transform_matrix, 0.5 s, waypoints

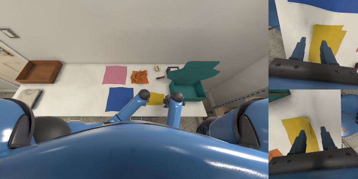R 337 -273 91, 12 1 -99, -99 8 -12, 40. L 354 -69 91, 12 -1 -99, 99 -8 12, 40. Base. Head 0 63. Camera 92 0 848, 46 0 -89, 0 -100 0
right matrix: -0.083 -0.989 0.124 0.337 -0.996 0.084 0.007 -0.273 -0.017 -0.123 -0.992 0.091; gripper: 0.040
left matrix: 0.083 0.989 0.119 0.354 0.997 -0.082 -0.013 -0.069 -0.003 0.119 -0.993 0.091; gripper: 0.040
base: 0.000 0.000 0.000
head: 0.000 1.098

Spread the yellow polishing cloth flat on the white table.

right matrix: -0.617 -0.785 0.054 0.333 -0.783 0.619 0.065 -0.234 -0.085 -0.002 -0.996 0.085
left matrix: 0.615 0.787 -0.055 0.433 0.784 -0.617 -0.062 -0.107 -0.083 -0.005 -0.997 0.085
